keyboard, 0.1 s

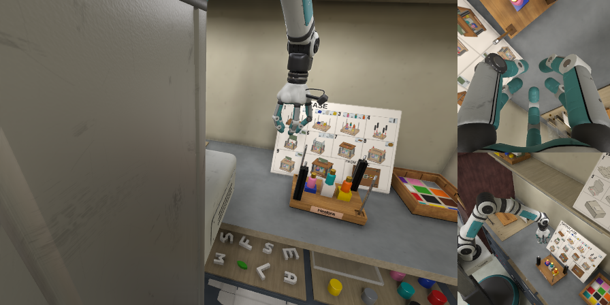R 218 247 677, 3 100 1, -95 3 32, 36, tips 0 -26 146, 25 -8 146, 15 21 147, -15 21 147, -25 -8 146. Base. Camera 486, 3 46 89, 100 -6 0

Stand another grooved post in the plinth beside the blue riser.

> a27 r2 w4
